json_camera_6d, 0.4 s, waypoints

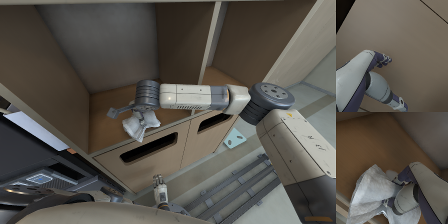R -129 35 510, 0 69 72, -57 -59 57, 13, tips 17 21 124, 21 50 125, 4 49 126, -13 48 122, -28 49 109. L -57 487 741, -34 21 92, -1 97 -23, 96, tips 15 12 123, 21 -106 124, 4 -106 125, -13 -107 122, -28 -104 102. Base. Head 11 46. Camera 1313, 0 -70 -72
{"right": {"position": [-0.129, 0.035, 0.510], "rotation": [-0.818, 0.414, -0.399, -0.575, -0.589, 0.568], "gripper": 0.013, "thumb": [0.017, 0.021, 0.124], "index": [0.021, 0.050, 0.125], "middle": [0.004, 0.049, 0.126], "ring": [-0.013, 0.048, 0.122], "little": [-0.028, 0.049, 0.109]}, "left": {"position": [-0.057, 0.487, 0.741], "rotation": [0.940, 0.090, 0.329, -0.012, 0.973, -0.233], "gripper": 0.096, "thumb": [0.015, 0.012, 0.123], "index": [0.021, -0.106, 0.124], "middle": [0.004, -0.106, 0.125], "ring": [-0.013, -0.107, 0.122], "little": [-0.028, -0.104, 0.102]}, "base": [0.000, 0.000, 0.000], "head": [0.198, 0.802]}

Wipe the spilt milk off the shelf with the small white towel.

{"right": {"position": [-0.128, 0.038, 0.512], "rotation": [-0.817, 0.414, -0.400, -0.576, -0.584, 0.572], "gripper": 0.000, "thumb": [0.021, 0.069, 0.103], "index": [0.018, 0.024, 0.112], "middle": [0.005, 0.034, 0.118], "ring": [-0.013, 0.047, 0.121], "little": [-0.028, 0.049, 0.109]}, "left": {"position": [-0.058, 0.488, 0.741], "rotation": [0.940, 0.091, 0.330, -0.011, 0.971, -0.237], "gripper": 0.096, "thumb": [0.015, 0.012, 0.123], "index": [0.021, -0.106, 0.124], "middle": [0.004, -0.106, 0.125], "ring": [-0.013, -0.107, 0.122], "little": [-0.028, -0.104, 0.102]}, "base": [0.000, 0.000, 0.000], "head": [0.199, 0.802]}
